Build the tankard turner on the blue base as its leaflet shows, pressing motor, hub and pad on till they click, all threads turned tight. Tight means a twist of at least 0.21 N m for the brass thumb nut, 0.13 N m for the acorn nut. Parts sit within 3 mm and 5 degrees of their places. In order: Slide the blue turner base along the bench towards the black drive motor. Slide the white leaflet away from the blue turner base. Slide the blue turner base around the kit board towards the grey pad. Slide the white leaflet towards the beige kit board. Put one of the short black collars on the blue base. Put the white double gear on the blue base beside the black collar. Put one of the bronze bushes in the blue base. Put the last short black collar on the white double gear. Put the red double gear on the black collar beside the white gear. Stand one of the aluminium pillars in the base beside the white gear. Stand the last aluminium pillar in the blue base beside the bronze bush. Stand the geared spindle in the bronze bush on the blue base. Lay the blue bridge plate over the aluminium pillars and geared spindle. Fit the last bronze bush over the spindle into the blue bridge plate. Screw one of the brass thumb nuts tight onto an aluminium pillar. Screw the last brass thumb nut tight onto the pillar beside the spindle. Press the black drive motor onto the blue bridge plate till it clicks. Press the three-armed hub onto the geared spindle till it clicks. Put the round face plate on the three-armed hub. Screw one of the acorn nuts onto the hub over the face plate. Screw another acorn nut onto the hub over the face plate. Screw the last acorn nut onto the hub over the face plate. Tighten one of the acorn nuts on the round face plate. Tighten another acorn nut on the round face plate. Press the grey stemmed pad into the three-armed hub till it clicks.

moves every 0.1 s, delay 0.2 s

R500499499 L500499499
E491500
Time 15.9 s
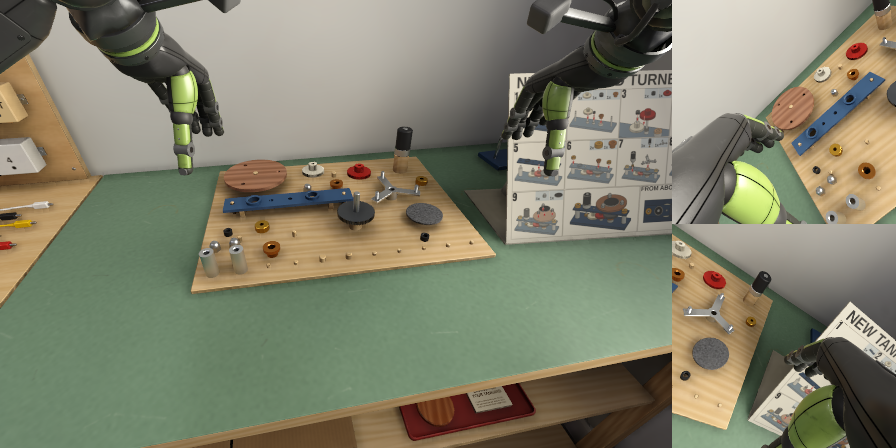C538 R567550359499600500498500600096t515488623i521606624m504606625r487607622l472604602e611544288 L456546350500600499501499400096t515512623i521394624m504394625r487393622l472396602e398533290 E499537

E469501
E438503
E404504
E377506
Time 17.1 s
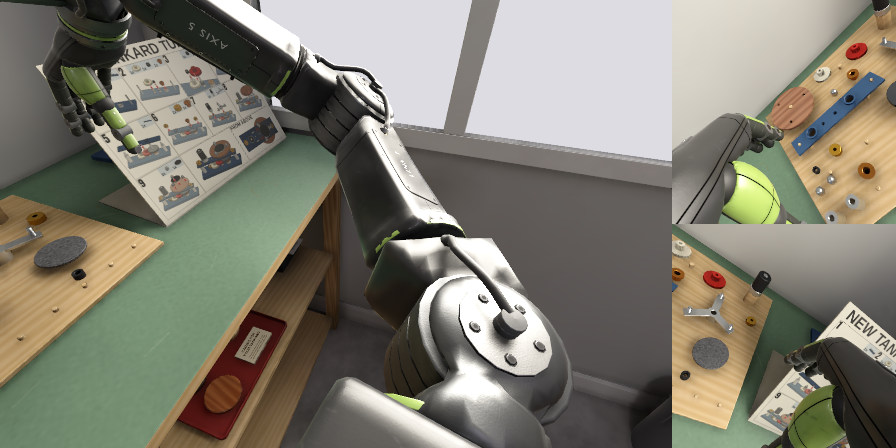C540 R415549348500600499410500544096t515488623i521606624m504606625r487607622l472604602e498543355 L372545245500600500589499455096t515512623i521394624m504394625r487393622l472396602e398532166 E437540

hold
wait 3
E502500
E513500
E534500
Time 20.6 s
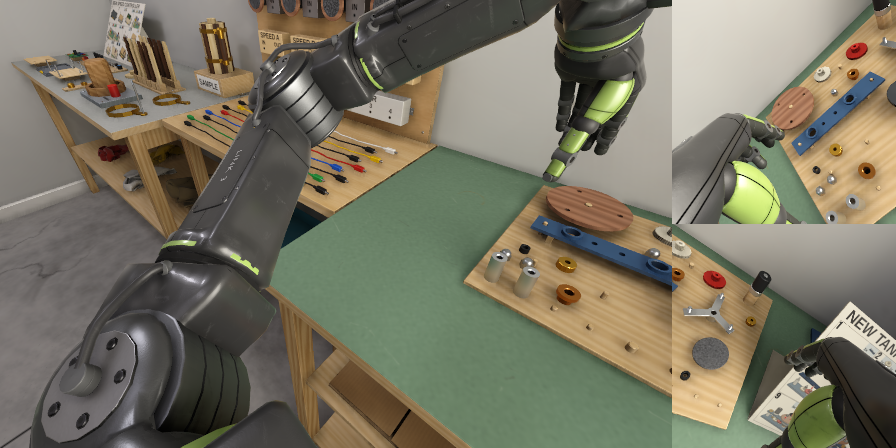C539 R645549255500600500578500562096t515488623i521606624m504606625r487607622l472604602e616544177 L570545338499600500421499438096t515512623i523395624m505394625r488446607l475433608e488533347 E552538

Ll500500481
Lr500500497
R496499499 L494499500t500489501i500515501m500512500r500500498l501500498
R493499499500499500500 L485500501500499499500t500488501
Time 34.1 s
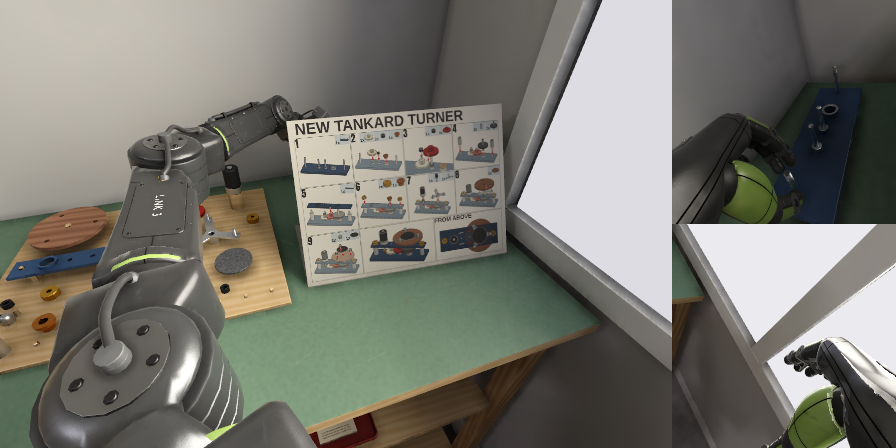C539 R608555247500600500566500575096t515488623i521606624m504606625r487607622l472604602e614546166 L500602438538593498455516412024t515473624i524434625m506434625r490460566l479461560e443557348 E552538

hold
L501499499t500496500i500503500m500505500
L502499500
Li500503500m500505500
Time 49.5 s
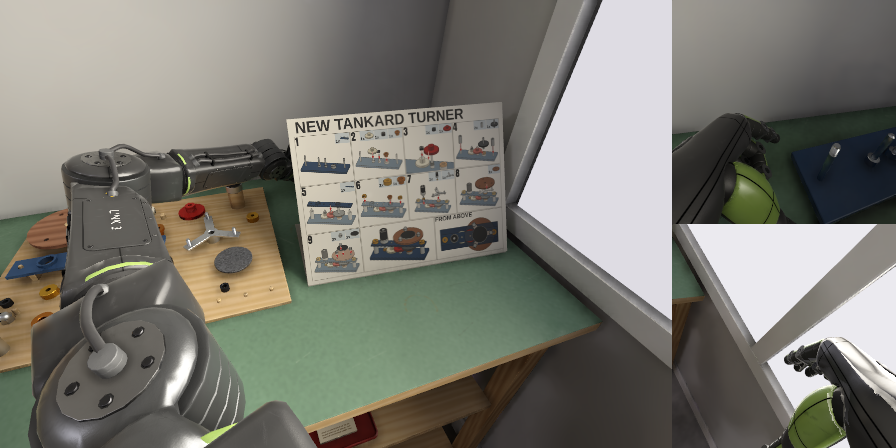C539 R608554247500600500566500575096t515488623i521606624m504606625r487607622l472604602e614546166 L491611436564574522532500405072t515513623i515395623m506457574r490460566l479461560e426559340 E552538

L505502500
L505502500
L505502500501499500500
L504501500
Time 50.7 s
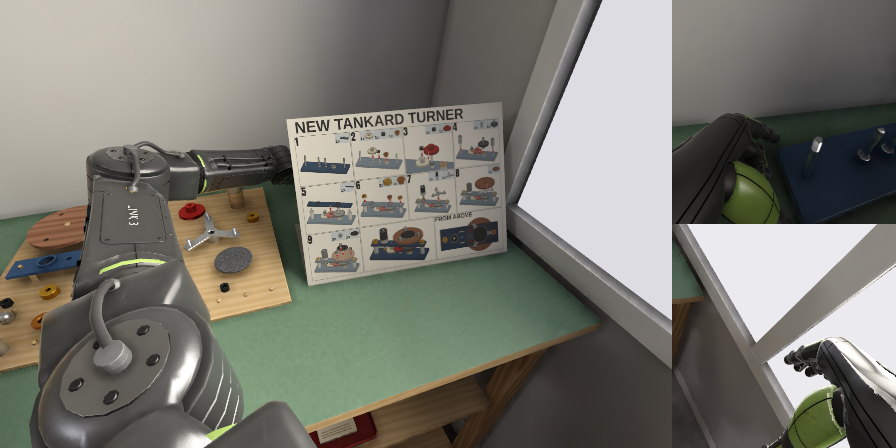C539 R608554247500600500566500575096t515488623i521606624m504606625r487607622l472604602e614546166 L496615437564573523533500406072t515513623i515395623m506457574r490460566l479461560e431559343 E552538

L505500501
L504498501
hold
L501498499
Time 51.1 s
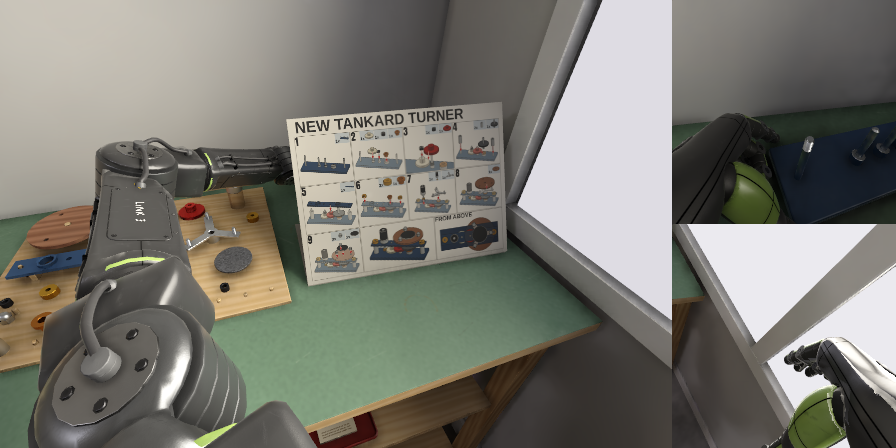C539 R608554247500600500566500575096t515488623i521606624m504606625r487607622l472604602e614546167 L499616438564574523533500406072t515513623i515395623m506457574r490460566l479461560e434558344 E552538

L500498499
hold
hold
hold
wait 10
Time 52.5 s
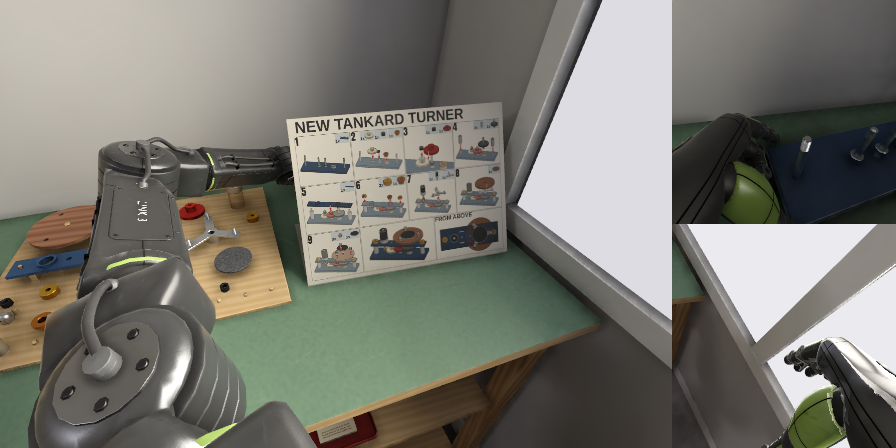C539 R608554247500600500566500575096t515488623i521606624m504606625r487607622l472604602e614546167 L499616438564573523533500406072t515513623i515395623m506457574r490460566l479461560e434558344 E552538

Lt500489502i500510502
Li500511502
Lt500490501i500510501
Lt500498500i500502500
Lt501478502i501521502m500500499r500499499l500500499
Lt502457498i503543498m500500497r500500497l500500497
Lt504441491i505558490l501500497
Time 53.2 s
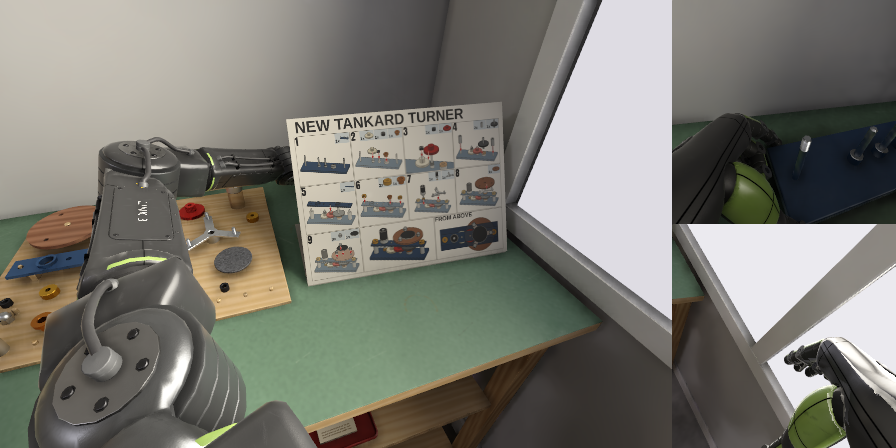C539 R608554247500600500566500575096t515488623i521606624m504606625r487607622l472604602e614546166 L499616438564574523533500406059t515504624i515403625m506457574r490460566l479461559e434558344 E552538

Li505557489m500500497r500500497
Lt503441489i504557488m500500497r500500497l501499498
L502497500501500499500m500500497l501500498
Lt501443489i497559487m500500497r500500497l500500498
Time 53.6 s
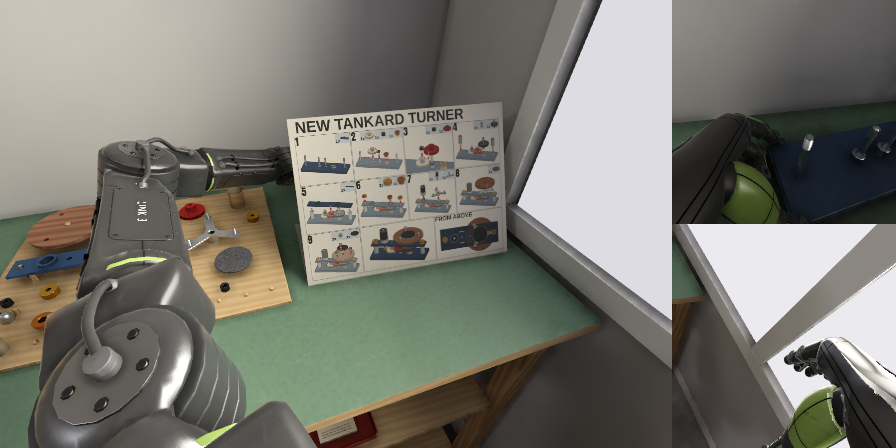C539 R608554247500600500566500575096t515488623i521606624m504606625r487607622l472604602e614546167 L498616438564574523534499406056t518501625i523404626m506457570r490460562l479460556e434558344 E552538

L502496500m500500497r500499497l500500498
L500496500
L494498498501501501500t507447490i504562488m500500497r500499498l500499498
L488499496500500502500
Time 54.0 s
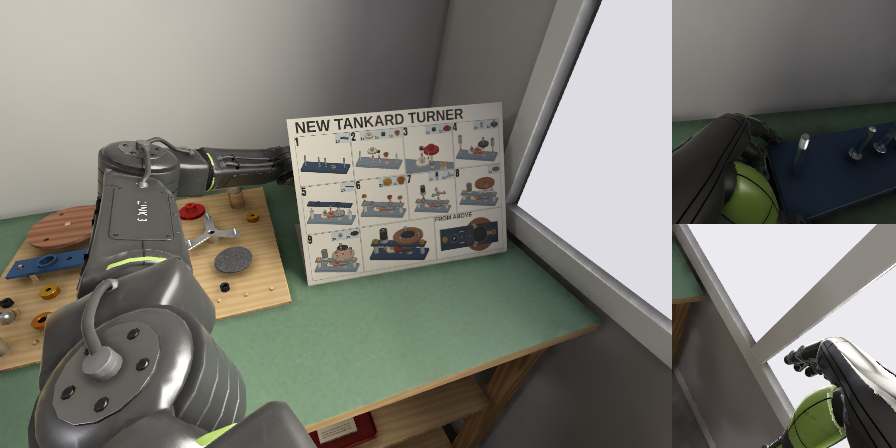C539 R608554247500600500566500575096t515488623i521606624m504606625r487607622l472604602e614546167 L499615438565573522533499406055t513498625i515401624m506456566r490459559l479460554e433558344 E552538

L483498494499500505500m500499498r500499498l500499498
L479497491498500508500
L476496490497500508500t501450490i507564489m500499498r500499499
L475496489497500508500t497450490i507565489r500499499l500499499
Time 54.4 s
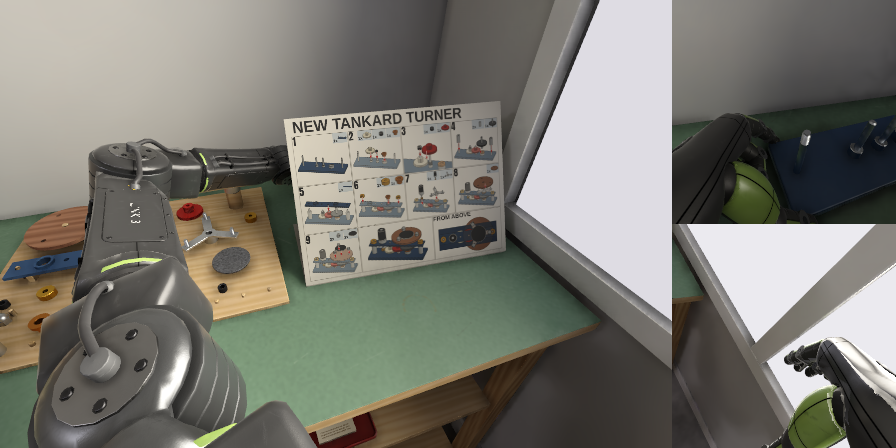C539 R607554247500600500566500575096t515488623i521606624m504606625r487607622l472604602e613546166 L495616435560577520531501405054t521497625i513399623m506456564r490459557l478459552e429558342 E552538

L476496490497500509500t498446486i510557488
L485498493496502508500t503463477i505525484r500499499
L488499493496502509500i505525483
L489498493498502507500t496506503i497487507m500501512r500502510l501503509
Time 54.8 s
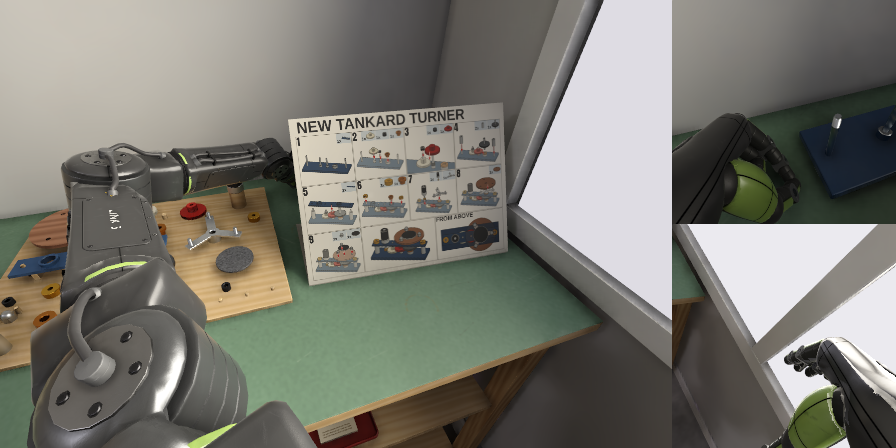C539 R608554247500600500566500575096t515488623i521606624m504606625r487607622l472604602e615546167 L487615433551585516530500405000t518461621i518453618m506455562r490458556l478458551e426559340 E552538

Lt497505503i497488507
L498498498500500501500t498503503i498489506
Lt499499501i499498502
Lt500495500i501504500
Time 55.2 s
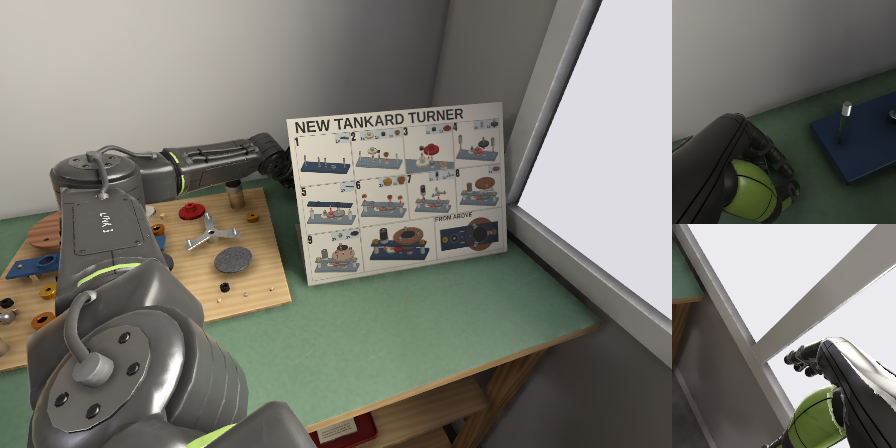C539 R608554247500600500566500575096t515488623i521606624m504606625r487607622l472604602e614546167 L483615431545588513528500404000t515465624i516442625m506457574r490460565l479461559e424559338 E552538

Lt500494500
Lt500499500i500501500
Lt500517500i499484500
Lt500530500i499472500
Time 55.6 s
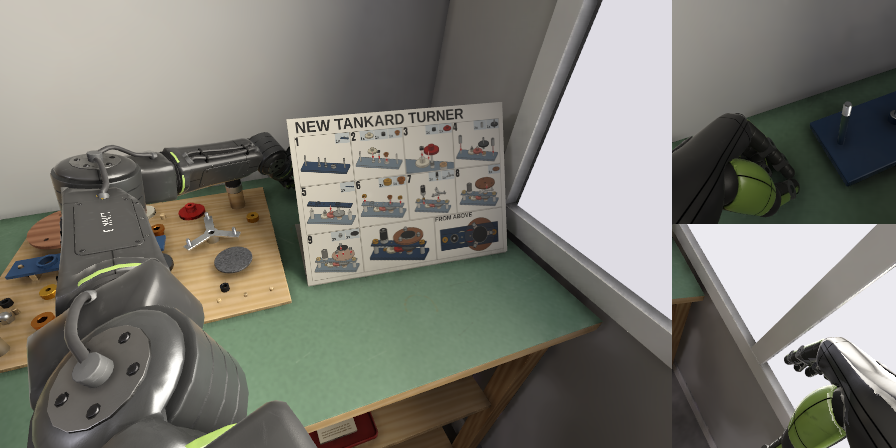C539 R608554247500600500566500575096t515488623i521606624m504606625r487607622l472604602e614546167 L483615431545588513528500404000t515460624i517445625m506456574r490460566l479461560e424559338 E552538

L501498500500500499500t500539500i499463500
Lt500538499i499463498
L501499500501500499500t500526498i500475498
L502499501501499498500
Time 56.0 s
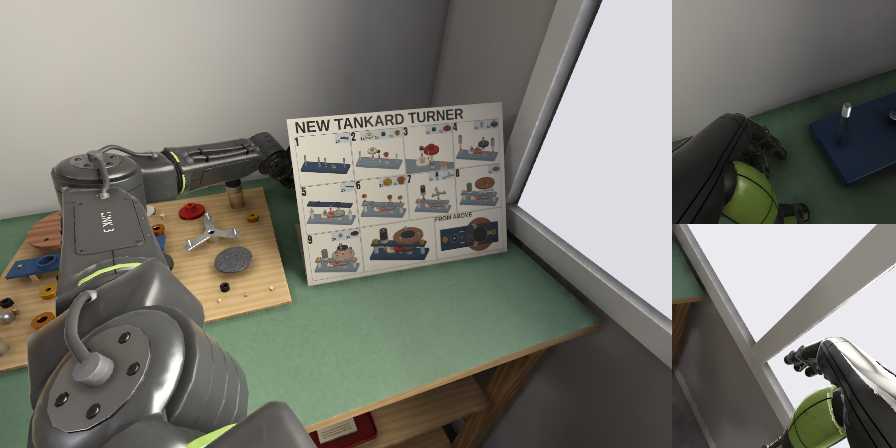C539 R608554247500600500566500575096t515488623i521606624m504606625r487607622l472604602e614546167 L483615431546588513528500404052t515499625i515407626m506456574r490460566l479461560e424559339 E552538

L502499501501499497500
L502498502501500497500
L502498502501500497500
L503499502501499497500
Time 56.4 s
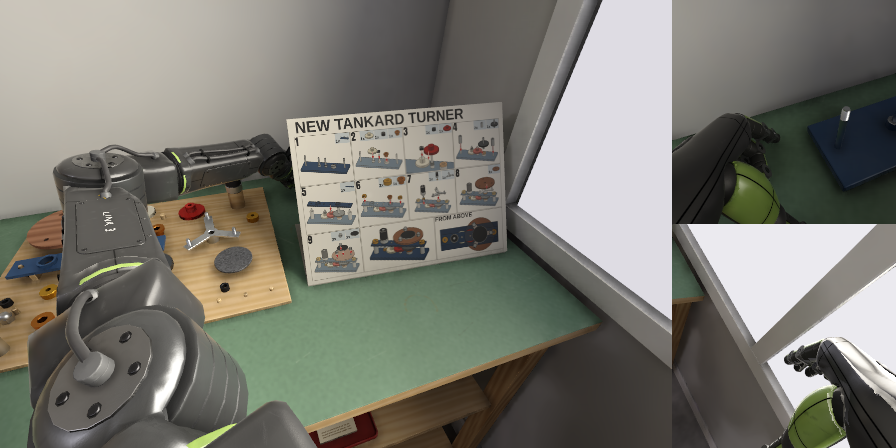C539 R608554247500600500566500575096t515488623i521606624m504606625r487607622l472604602e614546167 L484615432549586515529500404071t515512623i515394624m506456574r490460566l479461560e425559339 E552538

L504499502501499497500
L503499502501500497500
L503499502502500496500
L503499503502499496500
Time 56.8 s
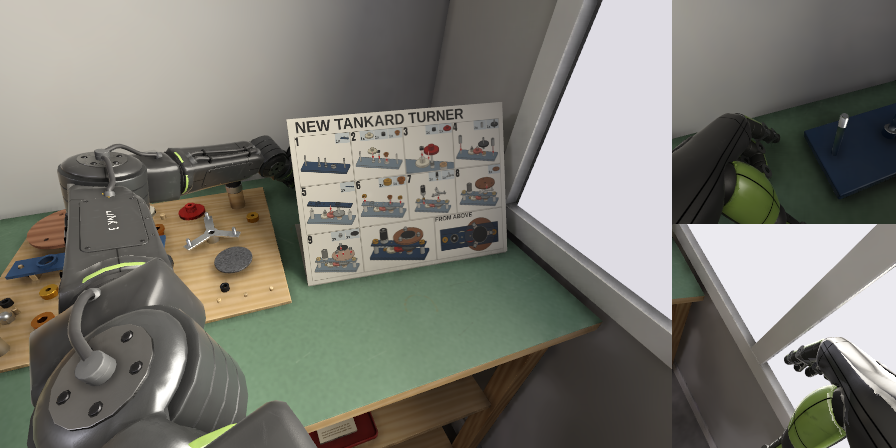C539 R608554247500600500566500575096t515488623i521606624m504606625r487607622l472604602e614546167 L486615433553583516530500404072t515512623i515394624m506456574r490460566l479461560e426559339 E552538

L503498503501499497500
L503498503501499497500
L503498502501499496500
L503498502501500496500
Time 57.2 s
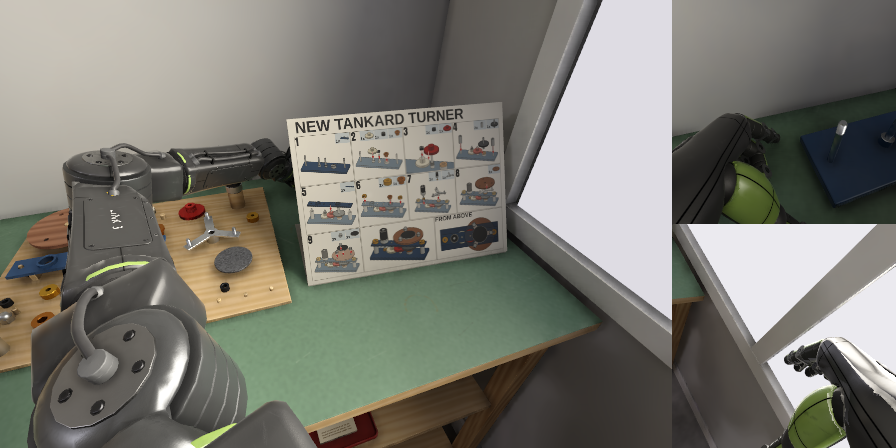C539 R608554247500600500566500575096t515488623i521606624m504606625r487607622l472604602e614546167 L487615435557580518531500405072t515512623i515394624m506456574r490460566l479461560e427559340 E552538

L503498502502500497500
L503499502502499497500
L503499501
L502498501500500498500
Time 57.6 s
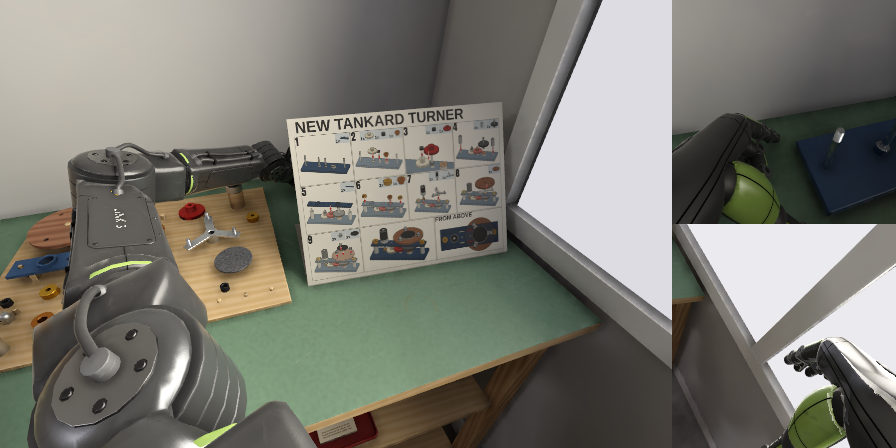C539 R608554247500600500566500575096t515488623i521606624m504606625r487607622l472604602e614546167 L489615437561577521532500405072t515512623i515394624m506456574r490460566l479461560e427559341 E552538

L501498501501500498500
L501499500
L501499500500500499500
L501498500500500499500
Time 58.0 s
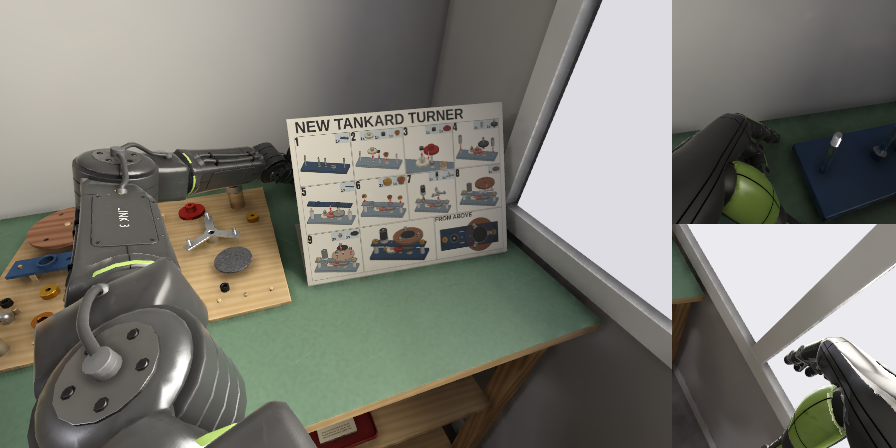C539 R608554247500600500566500575096t515488623i521606624m504606625r487607622l472604602e614546167 L489615437563575521532500405072t515512623i515394624m506456574r490460566l479461560e428559341 E552538

L500498499
hold
hold
hold
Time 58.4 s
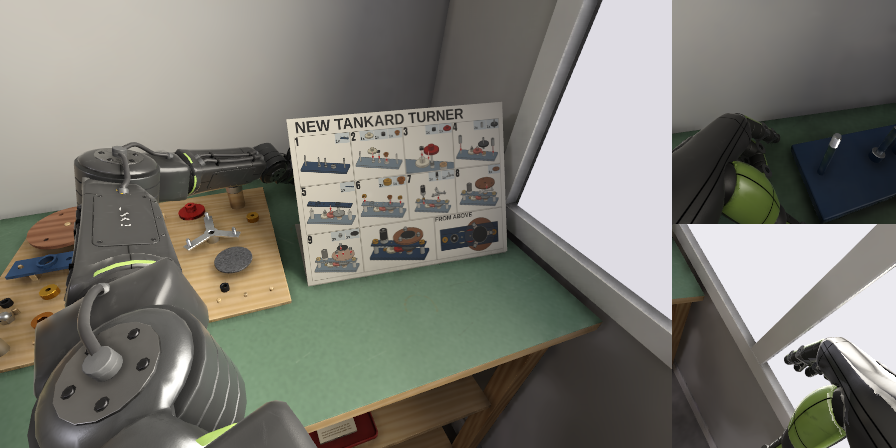C539 R608554247500600500566500575096t515488623i521606624m504606625r487607622l472604602e614546167 L490615438563575521532500405072t515512623i515394624m506456574r490460566l479461560e428559341 E552538

L501499499
L504499500
L506499501
L506499501
L505499500
L505498500
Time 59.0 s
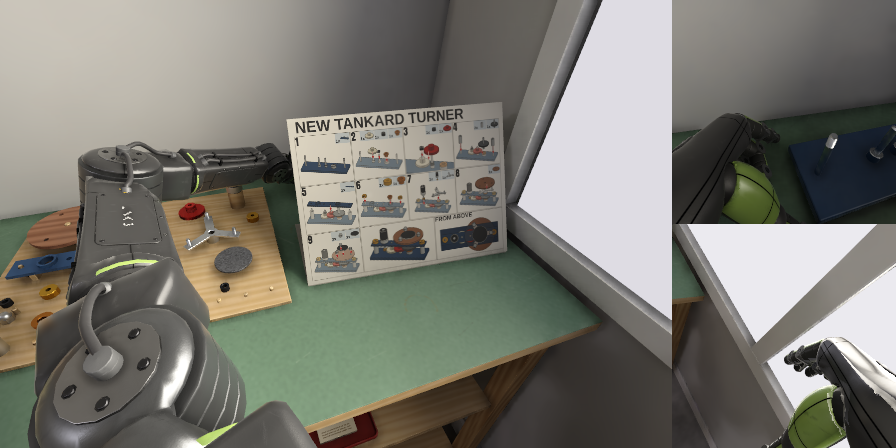C539 R608554247500600500566500575096t515488623i521606624m504606625r487607622l472604602e614546167 L491615438563575521532500405072t515512623i515394624m506456574r490460566l479461560e430558342 E552538

L506498501
L506498501
L505499501
L505499500500499500500
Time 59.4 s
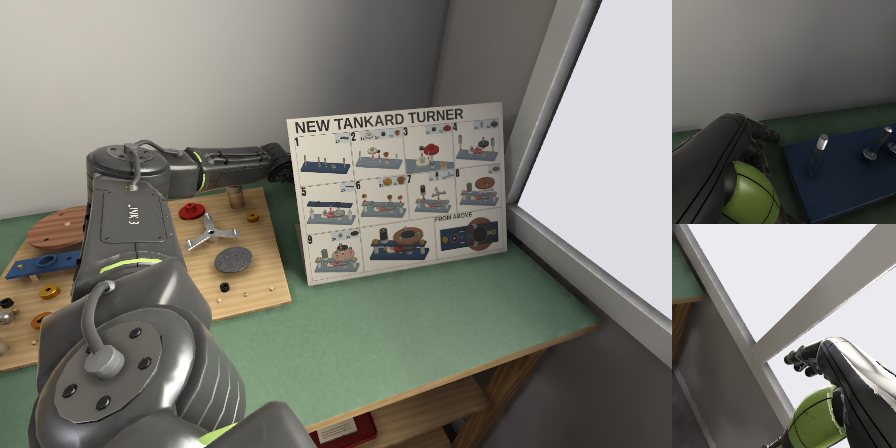C539 R608554247500600500566500575096t515488623i521606624m504606625r487607622l472604602e614546167 L494615439563575521532500405072t515512623i515394624m506456574r490460566l479461560e432558343 E552538

L505499500
L506498500
L506498501
L505499501
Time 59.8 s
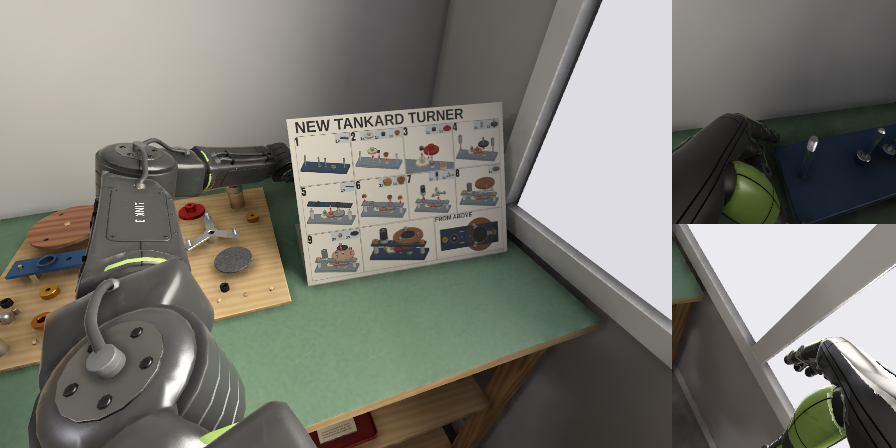C539 R608554247500600500566500575096t515488623i521606624m504606625r487607622l472604602e614546166 L496615440563575522533500405072t515512623i515394624m506456574r490460566l479461560e434558344 E552538

L505499501
L505499500
L505499500
L503500500
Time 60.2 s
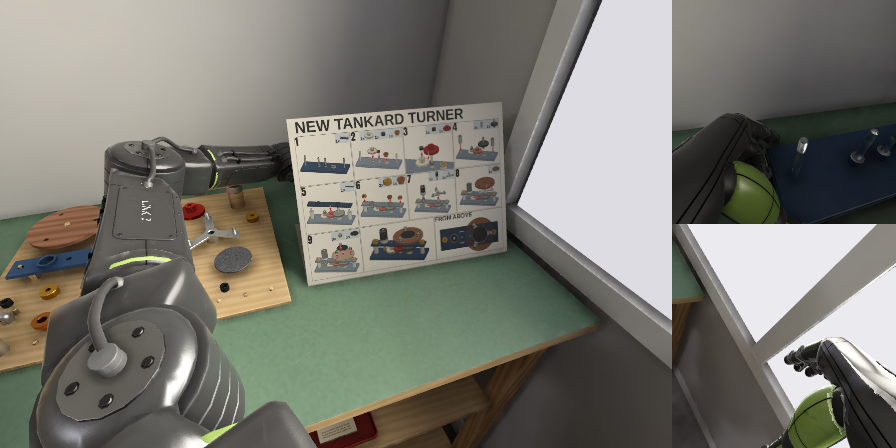C539 R608554247500600500566500575096t515488623i521606624m504606625r487607622l472604602e614546166 L498616441563575521533500405072t515512623i515394624m506456574r490460566l479461560e436558345 E552538

L502502499
L500504499
L500502499
L500498499t499500500
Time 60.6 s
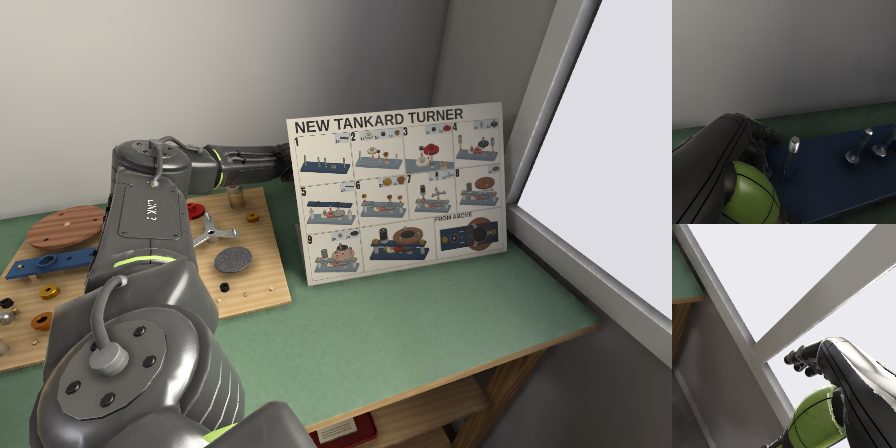C539 R608554247500600500566500575096t515488623i521606624m504606625r487607622l472604602e614546167 L500617441563574522533500405072t516512623i515394624m506456574r490460566l479461560e437558346 E552538

Lt498500500
hold
hold
hold
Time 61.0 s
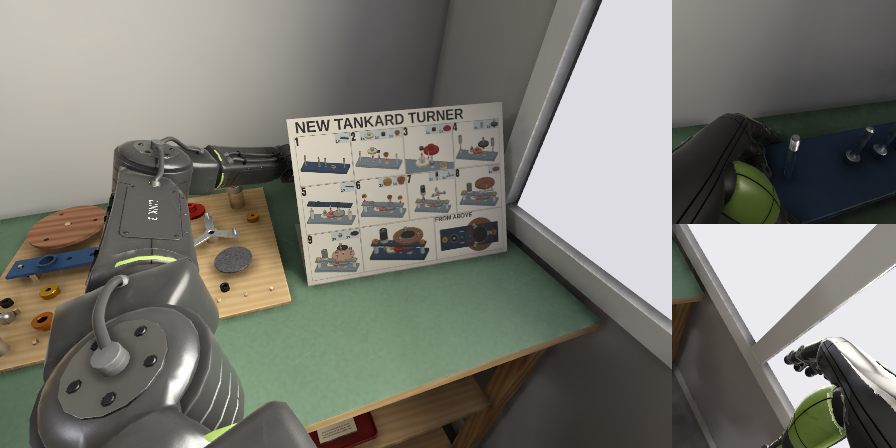C539 R608554247500600500566500575096t515488623i521606624m504606625r487607622l472604602e614546167 L500617441563575521533500405072t516513623i516394624m506456574r490460566l479461560e437558346 E552538

hold
Lt499495501i499505501
hold
Li500507501
Lt499492501i500508501
Lt499492501i500508501
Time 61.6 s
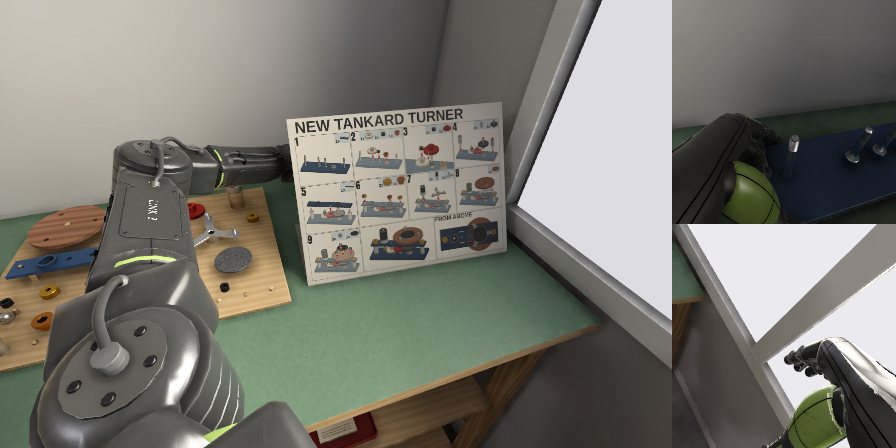C539 R608554247500600500566500575096t515488623i521606624m504606625r487607622l472604602e614546167 L500617441563574522533500405065t516508624i516401625m506456574r490460566l479461560e437558346 E552538

Li499507501
Lt499496500i500502500
Lt499487502i500514502m500500499l500500499
Lt500469501i501531500m500500497r500500497l500500497
Lt501453497i503547495l501500497
Lt501453496i503547494m500500497r500500497
L500500499t501453495i503548494m500500497r500500497l501499498
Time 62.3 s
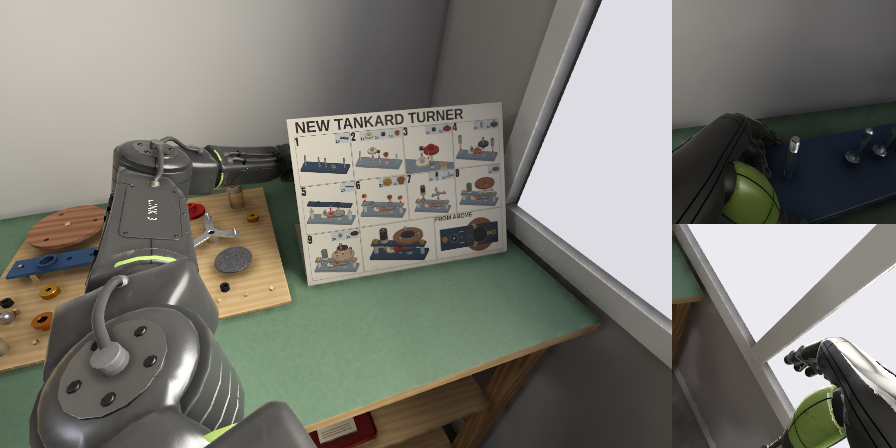C539 R608554247500600500566500575096t515488623i521606624m504606625r487607622l472604602e614546167 L500616441563574522533500405058t517503625i516404625m506456572r490460563l479461557e437558346 E552538

Lm500500497l501499498
Lt500453495m500500497r500500497l500500498
Lm500500497r500500497l500500498
hold
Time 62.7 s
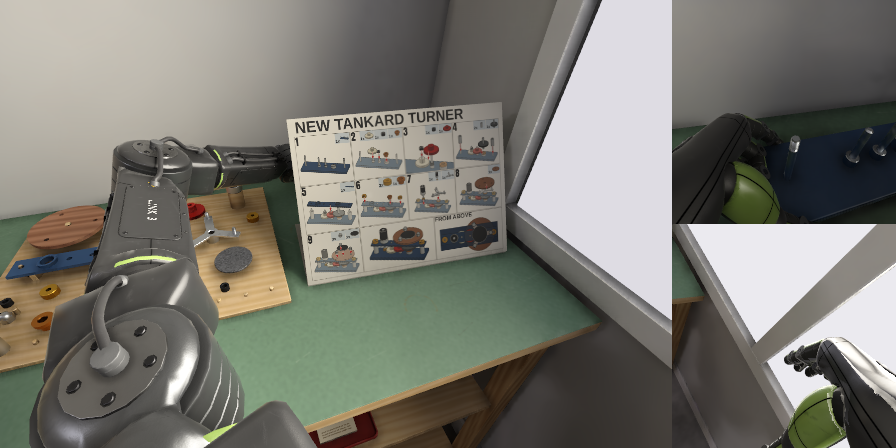C539 R608554247500600500566500575096t515488623i521606624m504606625r487607622l472604602e614546167 L499616441563574521533500405057t517502625i516404625m506456568r490460561l479460555e437558346 E552538

L500499499m500500497r500499497l500499498
L500497499501500500500
L500496500m500500497l500499498
L500495499
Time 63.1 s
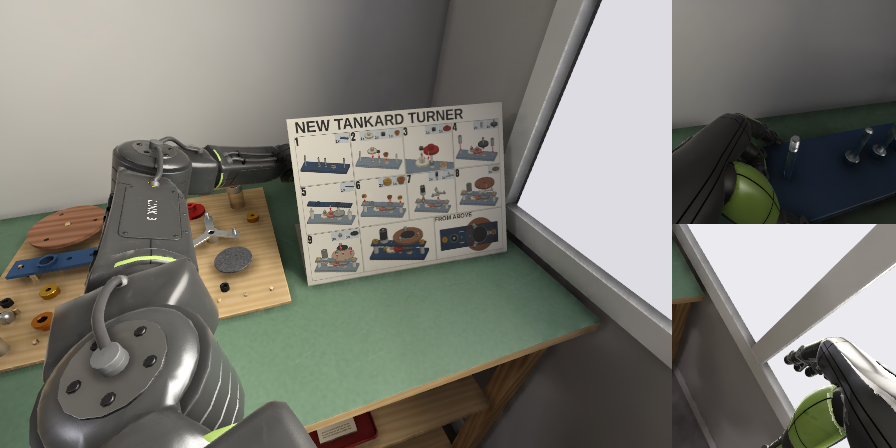C539 R608554247500600500566500575096t515488623i521606624m504606625r487607622l472604602e614546167 L499616441563574522533500405057t517502625i516404625m506456565r490459557l479460553e437558346 E552538

L500493499m500499498r499499499l500499499
L500492499
L499492499
L499492499
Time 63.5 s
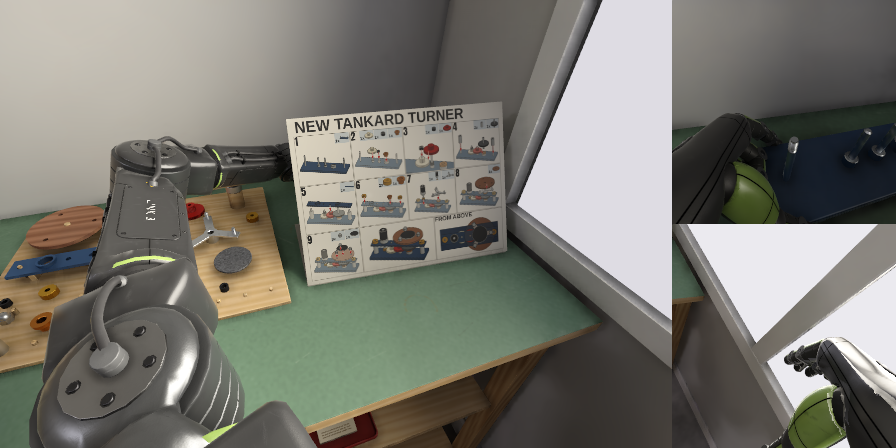C539 R608554247500600500566500575096t515488623i521606624m504606625r487607622l472604602e614546166 L500616440563575521533500405057t515502625i515404625m506455563r490458556l478458551e436558345 E552538

hold
hold
L499492498t504454495i504548494r500499499
hold
hold
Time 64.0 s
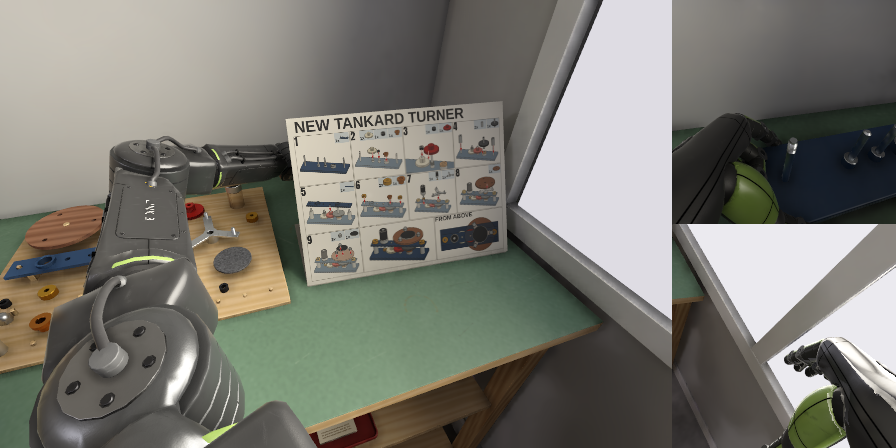C539 R608554246500600500566500575096t515488623i521606624m504606625r487607622l472604602e614546165 L500616440563574522533500406057t514502625i514404625m506455562r490458556l478458551e436558345 E552538

hold
L497492496
L495491495500499500500
L491491494
L488492492501498500500
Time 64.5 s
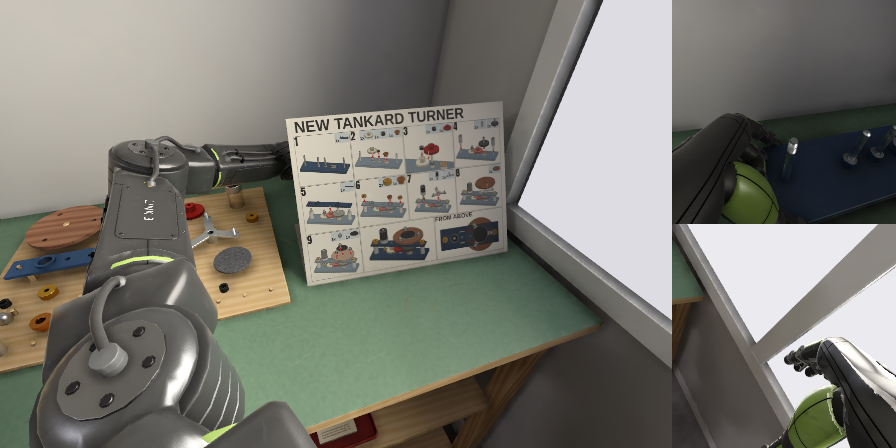C539 R608554246500600500566500575096t515488623i521606624m504606625r487607622l472604602e614546165 L499615440563574522533500405058t514502625i514404625m506455562r490457556l478458551e435558344 E552538

L486494490
L483494490500498500500
L482494490
L483495489500498500500
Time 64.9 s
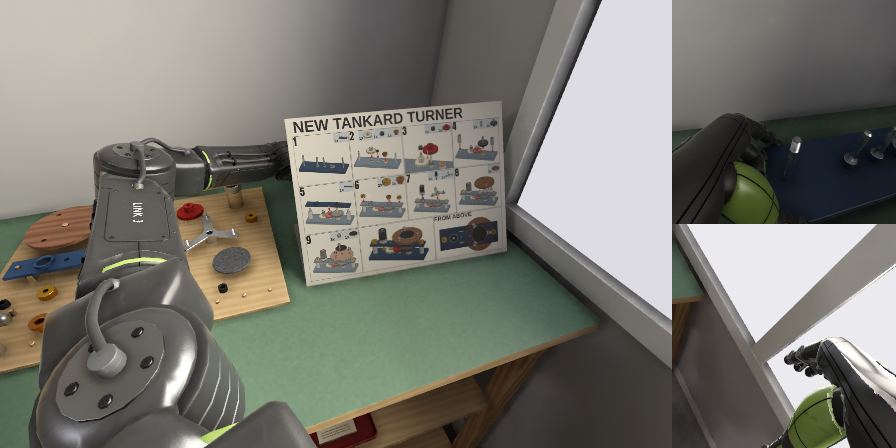C539 R608554246500600500566500575096t515488623i521606624m504606625r487607622l472604602e614546165 L496614438563574523534500406058t515502625i514404625m506455562r490457556l478458551e430558342 E552538

L483496489
L484495489500498500500
L484495488
L484495488500498501500
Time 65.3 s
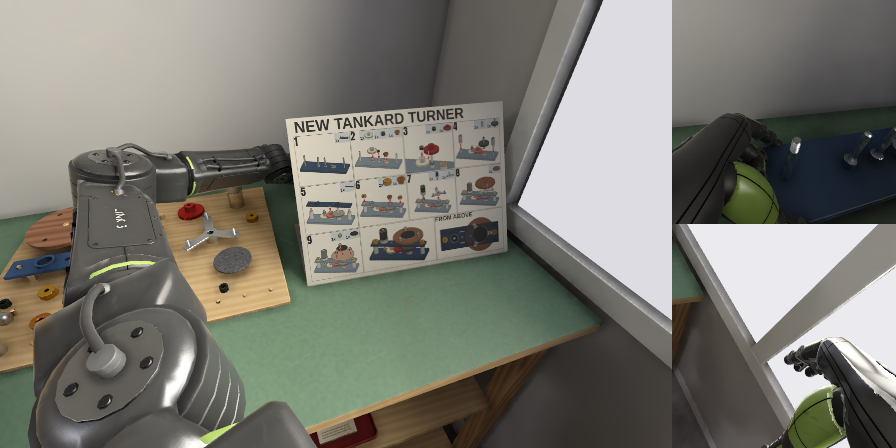C539 R608554246500600500566500575096t515488623i521606624m504606625r487607622l472604602e614546165 L491614435563574525536500407058t515502625i514404625m506455562r490457556l478458551e425559338 E552538

L484495488499498502500
L485494488499498503500
L485494487499497503500
L486495487498497503500
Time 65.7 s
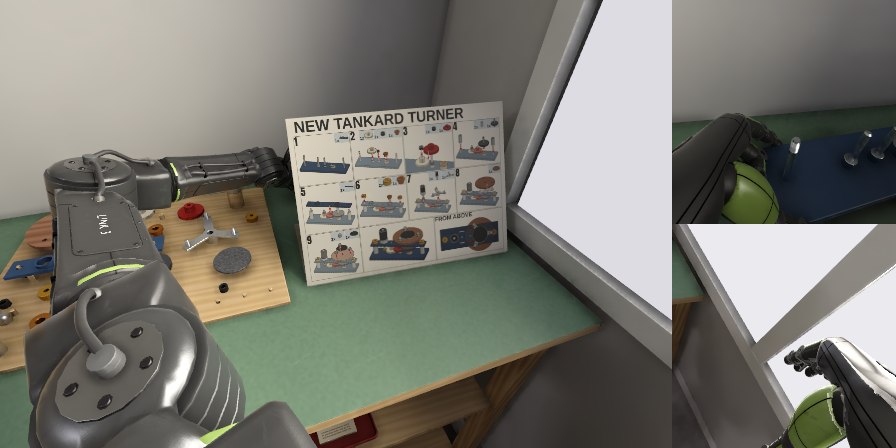C539 R608554246500600500566500575096t515488623i521606624m504606625r487607622l472604602e614546165 L486614431561575526539500408058t515502625i514404625m506455562r490457556l478458551e420560335 E552538

L486495487498497503500
L486495486499497503500
L486495486499497504500t505454495
L486495486498497504500
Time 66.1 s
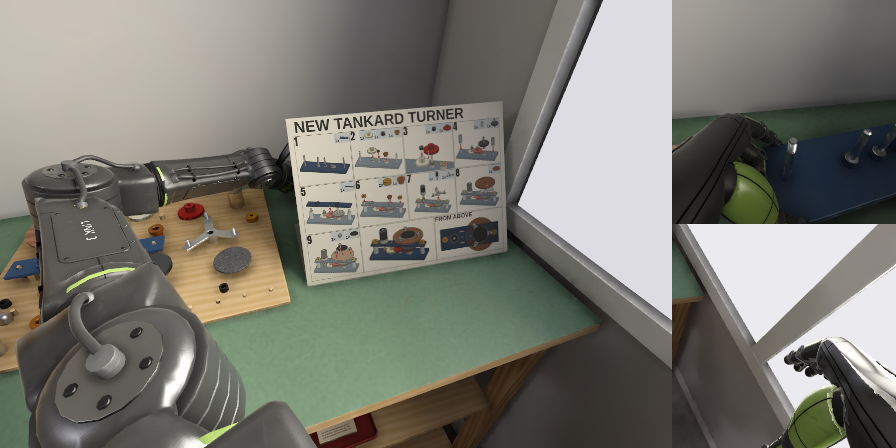C539 R608554246500600500566500575096t515488623i521606624m504606625r487607622l472604602e614546165 L481614427557578526542500409058t515502625i515404625m506455562r490457556l478458551e417560332 E552538

L486494487498498503500
L486495487498498503500e491505490
L486495487498497504500
L486495486498497504500
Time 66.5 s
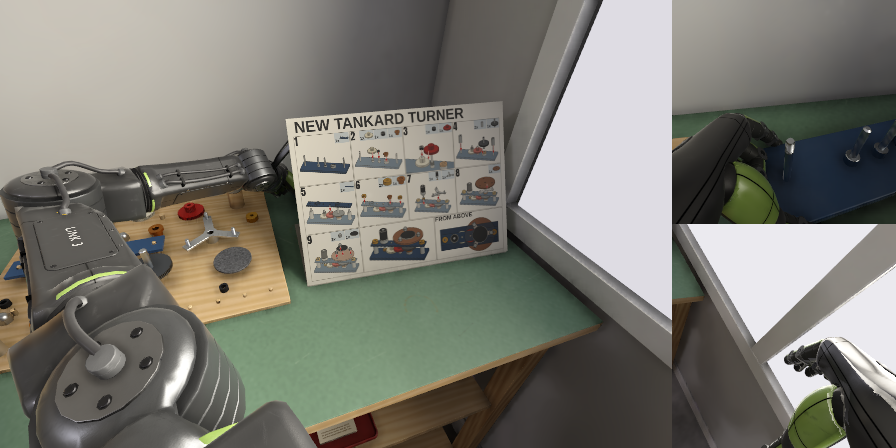C539 R608554246500600500566500575096t515488623i521606624m504606625r487607622l472604602e614546165 L477613422552581526545500411058t516502625i515404625m506455562r490457556l478458551e413561328 E552538

L487495487498498503500
L488495488498498503500
L490495489498498503500
L491495491
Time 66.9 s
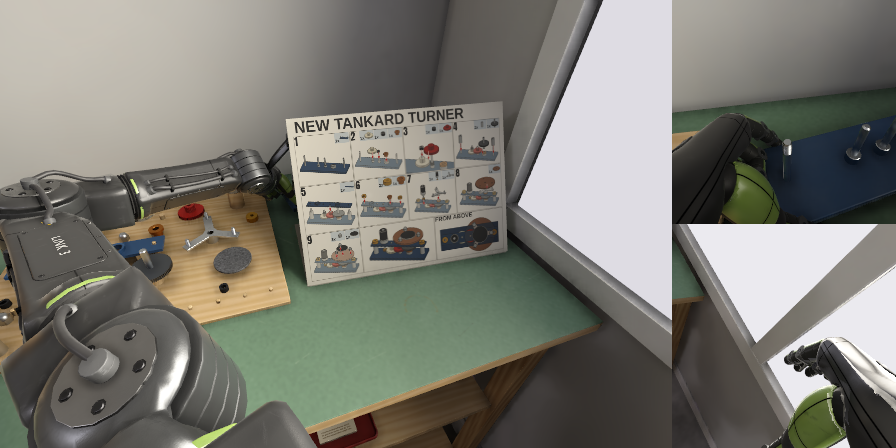C539 R608554246500600500566500575096t515488623i521606624m504606625r487607622l472604602e614546165 L473614418548584526547500412058t516502625i515404625m506455562r490457556l478458551e411562325 E552538

L493495494499499501500
hold
hold
hold
